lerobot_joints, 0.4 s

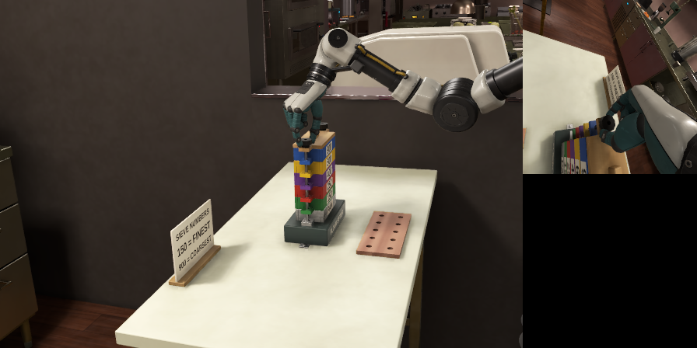R joints 48 26 74 49 -97 -42, 592 -355 1022, 0 0 -100, 73 69 0, 12, tips 14 28 124, 15 65 125, 6 44 64, -9 41 57, -22 41 52. Torso joints 394. Base. Camera 515 997 1375, 13 -94 -31, -99 -12 -5
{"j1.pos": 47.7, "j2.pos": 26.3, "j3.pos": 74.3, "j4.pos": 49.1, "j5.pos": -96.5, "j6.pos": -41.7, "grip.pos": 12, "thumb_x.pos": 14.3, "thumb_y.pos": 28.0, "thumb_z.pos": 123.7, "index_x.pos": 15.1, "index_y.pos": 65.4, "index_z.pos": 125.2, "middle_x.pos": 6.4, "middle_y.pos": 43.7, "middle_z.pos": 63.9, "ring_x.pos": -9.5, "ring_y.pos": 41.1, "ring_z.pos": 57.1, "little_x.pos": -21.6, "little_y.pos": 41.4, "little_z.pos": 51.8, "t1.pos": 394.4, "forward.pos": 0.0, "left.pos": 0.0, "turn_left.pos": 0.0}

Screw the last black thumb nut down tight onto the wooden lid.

{"j1.pos": 39.6, "j2.pos": 23.1, "j3.pos": 87.8, "j4.pos": 30.6, "j5.pos": -90.5, "j6.pos": -11.1, "grip.pos": 0, "thumb_x.pos": 17.5, "thumb_y.pos": 50.0, "thumb_z.pos": 116.6, "index_x.pos": 19.0, "index_y.pos": 41.6, "index_z.pos": 116.6, "middle_x.pos": 6.4, "middle_y.pos": 44.7, "middle_z.pos": 63.0, "ring_x.pos": -10.1, "ring_y.pos": 42.6, "ring_z.pos": 55.7, "little_x.pos": -21.3, "little_y.pos": 41.5, "little_z.pos": 51.5, "t1.pos": 394.4, "forward.pos": 0.0, "left.pos": 0.0, "turn_left.pos": 0.0}
